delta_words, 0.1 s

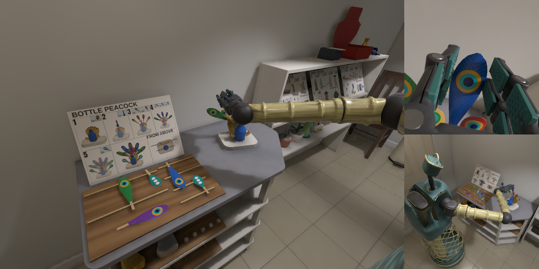R 128 340 883, -20 9 97, 85 -47 22, 43. Base. Camera 1376, 2 54 84, 100 -4 0

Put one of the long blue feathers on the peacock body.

R right 2 down 5 close 9 B500500500
